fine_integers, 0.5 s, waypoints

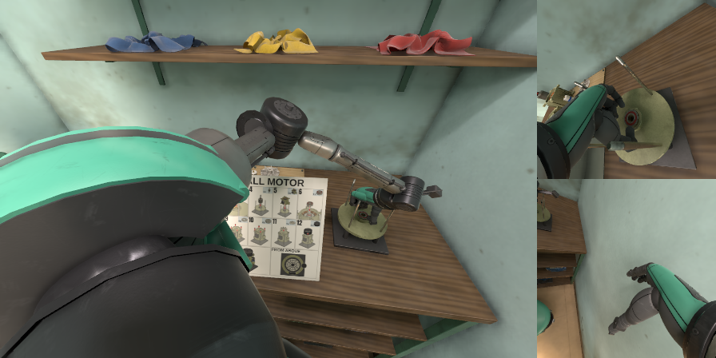R 259 -376 481, 0 0 -100, 99 14 0, 96, tips 15 -12 123, 21 106 124, 4 106 125, -13 107 122, -28 104 102. L 544 257 89, 0 2 -100, -41 -91 -2, 26, tips 16 -17 107, 16 -74 108, 6 -44 65, -10 -42 58, -22 -41 52. Base. Head 57 39. Camera 50 72 585, 42 65 -63, 84 -55 -1
25936,-37629,48108,20640,23669,60,9600,1494,-1205,12306,2111,10566,12424,395,10633,12532,-1255,10669,12162,-2816,10436,10223,54377,25745,8941,-30515,6599,-1,2633,1616,-1740,10689,1639,-7351,10805,600,-4397,6498,-990,-4229,5752,-2177,-4149,5190,0,0,0,9927,6810

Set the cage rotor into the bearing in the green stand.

25909,-37615,48117,20638,23667,61,9600,1492,-1200,12307,2112,10562,12425,393,10631,12533,-1256,10666,12164,-2816,10434,10224,54464,30669,19867,-30501,6542,34,2459,1615,-1942,10686,1642,-7428,10793,600,-4338,7370,-983,-4034,6458,-2132,-3993,5741,-2,0,0,9915,6810
